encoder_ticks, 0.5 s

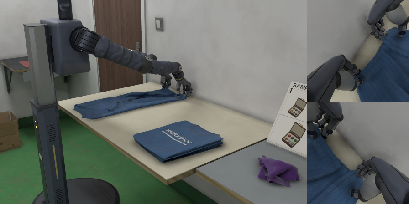R joints 61 7 -63 33 52 -45 6, 728 -104 818, -7 -3 -100, 95 31 -8, 42, tips 15 19 124, 21 75 125, 4 76 125, -12 76 121, -28 78 109. L joints 63 6 -70 38 54 -47 13, 715 63 829, -8 3 -100, -94 34 8, 0, tips 15 -39 125, 22 -53 126, 4 -51 126, -13 -47 122, -27 -48 110. Torso joints 746. Base. Camera -553 -1759 1489, 51 80 -32, 84 -55 -2
2746,2127,1335,2422,2638,1531,2120,42,15,19,124,21,75,125,4,76,125,-12,76,121,-28,78,109,2766,2119,1248,2478,2660,1514,2200,0,15,-39,125,22,-53,126,4,-51,126,-13,-47,122,-27,-48,110,746,0,0,2048

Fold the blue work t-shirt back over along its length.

2744,2122,1337,2410,2641,1538,2111,42,15,18,124,21,75,126,4,76,125,-12,76,121,-28,78,109,2766,2117,1249,2473,2662,1515,2197,0,17,-61,117,20,-40,122,4,-45,123,-13,-47,122,-27,-48,110,746,0,0,2048
